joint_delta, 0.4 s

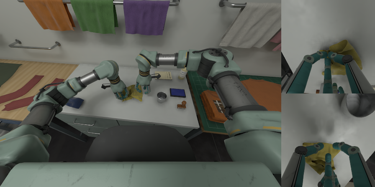R joints 90 13 -101 86 -118 94 65, 520 -22 475, 0 0 -100, -93 36 0, 29, tips 0 -22 147, 20 11 147, -20 12 147. L joints 63 32 -67 101 112 -115 -48, 490 122 444, -2 -15 -99, 86 51 -10, 2, tips 0 7 147, 7 -6 147, -8 -6 147. Torso joints 347. Base. Head 0 52. Camera 102 1 973, 62 0 -79, 0 -100 0

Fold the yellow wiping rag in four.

R492493499501494495512501i501501500m500500500 L494509514497509505464508t500483490i481513486m521513485 B500500500
